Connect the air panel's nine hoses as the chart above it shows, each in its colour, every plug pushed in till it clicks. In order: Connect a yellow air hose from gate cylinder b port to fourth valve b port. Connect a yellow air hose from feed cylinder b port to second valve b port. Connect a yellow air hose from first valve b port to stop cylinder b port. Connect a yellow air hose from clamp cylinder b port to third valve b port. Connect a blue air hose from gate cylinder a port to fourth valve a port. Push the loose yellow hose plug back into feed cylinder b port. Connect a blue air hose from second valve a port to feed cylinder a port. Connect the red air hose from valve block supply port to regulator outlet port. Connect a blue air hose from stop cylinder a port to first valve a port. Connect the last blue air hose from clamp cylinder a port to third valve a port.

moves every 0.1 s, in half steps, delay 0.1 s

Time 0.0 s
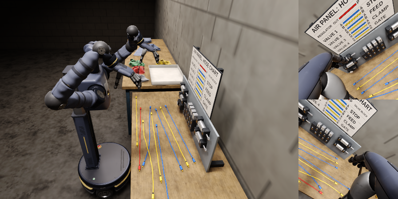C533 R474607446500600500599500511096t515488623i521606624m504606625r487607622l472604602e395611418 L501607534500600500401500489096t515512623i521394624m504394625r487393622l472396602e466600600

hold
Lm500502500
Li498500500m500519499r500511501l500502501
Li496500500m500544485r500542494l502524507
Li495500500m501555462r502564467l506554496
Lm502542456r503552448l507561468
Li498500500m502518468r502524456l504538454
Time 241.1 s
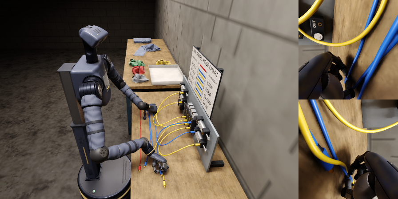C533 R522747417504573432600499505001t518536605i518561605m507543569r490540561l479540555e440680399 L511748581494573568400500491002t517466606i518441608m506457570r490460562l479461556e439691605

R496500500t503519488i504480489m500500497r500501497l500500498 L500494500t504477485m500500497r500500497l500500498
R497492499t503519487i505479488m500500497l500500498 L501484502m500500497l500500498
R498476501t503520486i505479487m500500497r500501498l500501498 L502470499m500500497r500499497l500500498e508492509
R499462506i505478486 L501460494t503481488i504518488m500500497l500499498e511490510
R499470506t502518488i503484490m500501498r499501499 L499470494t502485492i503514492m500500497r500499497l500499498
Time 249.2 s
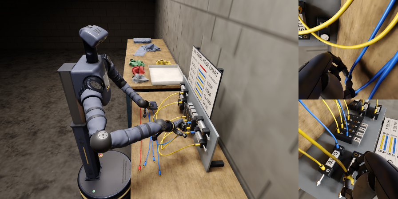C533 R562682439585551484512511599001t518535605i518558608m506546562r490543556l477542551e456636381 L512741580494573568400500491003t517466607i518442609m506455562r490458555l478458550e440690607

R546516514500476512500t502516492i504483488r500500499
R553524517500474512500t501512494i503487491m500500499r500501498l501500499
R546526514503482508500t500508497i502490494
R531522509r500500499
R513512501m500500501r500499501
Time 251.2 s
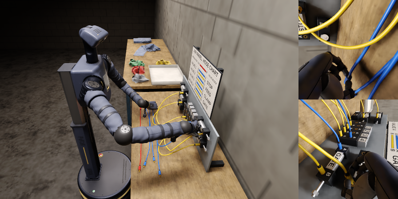C533 R580689443571570497493510599002t518534606i518558608m506546562r490543556l478542550e477641396 L512741580494573568400500491003t516466607i518442609m506455563r490457556l478458550e440690607

R503490498497504533500e536470527
R502492499498502520500t501512494i501487491m500499500e523482518
R499498503t502515493i497486491e510496508
Rt503516492i497485490
Rt504518490i502482486
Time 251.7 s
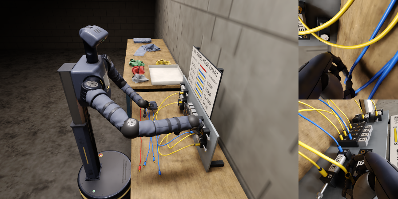C533 R580688443557582495493510599001t517535605i520557607m506545562r490543556l478541551e482637400 L512741580494573568400500491003t517466607i518442609m506455563r490457556l478458550e440690607

Rt504520488i504480484
R505496497501500494500
R512494497500500486500
R517494497501500478500
R518494496501498476500
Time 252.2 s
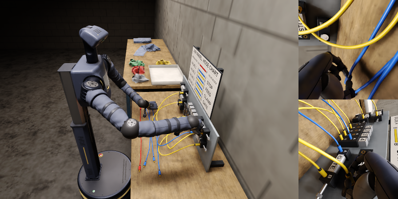C533 R581688443561579495493511599001t517535605i519557607m506545562r490543556l478541551e481639399 L512741580494573568400500491003t517466607i518442609m506455563r490457556l478458550e440690607

R516492495502498480500
hold
R514490496501502494500
hold
hold
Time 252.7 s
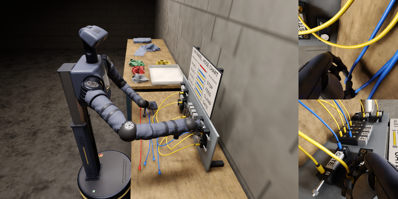C533 R582688443569573497493511599000t518536604i519557607m506545562r490543556l478541551e479640398 L511740580494573568400500491003t517466607i518442609m506455563r490457556l478458550e440690607

R497492499t502514493i503484489
R481492500t501505498i501494497
R468494501t500499500i500500499
R460494499t501499500i500501499
R467496500t501499499
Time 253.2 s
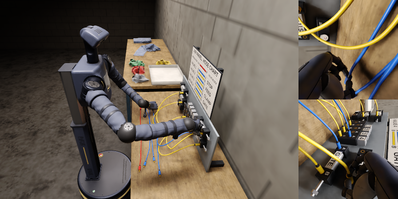C533 R580688443570572496494511599002t517534606i519559608m506545562r490543556l478541551e475640394 L512741580494573568400500491003t517466607i518442609m506455563r490457556l478458550e440690607

hold
Rt500500499i500501500m500499502r500499502l500500501
Rt500500501m500499506r500498504l501499504
Rm500500507r500499503l501499503
Ri499501500m500500506r500499506l501498505
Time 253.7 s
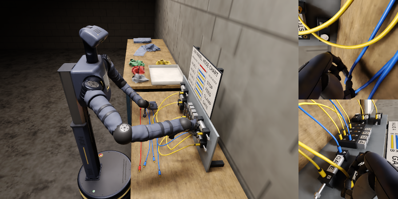C533 R577688443570572497494511599003t518534605i519560607m506544566r490542559l478541553e474639393 L512741580494573568400500491003t517466607i518442609m506455563r490457556l478458550e440690607

Ri499501501m500500506l500500503
R498498501t500499501l500500503
Rr500500502l500500502
Rm500500502r500500502
hold
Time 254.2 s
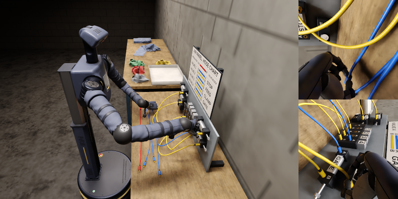C533 R576687443570572497494511599004t518533607i518561608m506544573r490541564l478540558e474639393 L512741580494573568400500491003t517466607i518442609m506455563r490457556l478458550e440690607

Rl501500501
Rt499501500i500499500r500499501l501499501
Rt500505500i501494500
Rl500500501
Ri501494500
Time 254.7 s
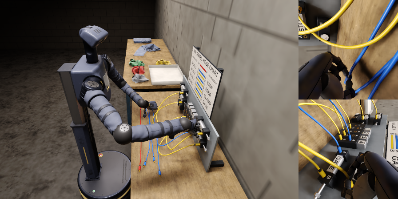C533 R576687443570572497494511599000t518536607i519557608m506543574r490540566l479539559e474639393 L512741580494573568400500491003t517466607i518442609m506455563r490457556l478458550e440690607

Rt500497499i501494499
Rt500503496i501494496m500500499r500500499l500500499
Rt502514491i503486490m500500497r500500497l500500497
R499500498t503523486i505480484l501500497
Rt503524485i505479483m500500497r500500497
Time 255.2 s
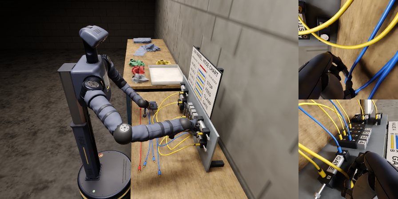C533 R576687443570572497494511599000t518535606i519555608m507544572r490540564l479539557e474639393 L512741580494573568400500491003t517466607i518442609m506455563r490457556l478458550e440690607

Rt503524484i505478483m500500497r500500497l501501498
Rm500500497l501500498
R504500500i505477482m500500497r500500497l500500498
R514498500t503524483m500500497r500500497l500500498
R521498499
R528498499m500500497r500501498l500501498
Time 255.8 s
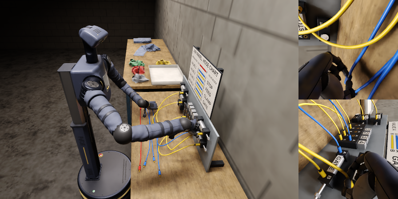C533 R576687443569572497493511599000t518536607i519555609m507544567r490540559l479540554e475640394 L511740580494573568400500491003t517466607i518442609m506455563r490457556l478458550e440690607

R527500497
Rm500500497r500501498l500501498
hold
R525500499
Rm500501499r499501499l500501499
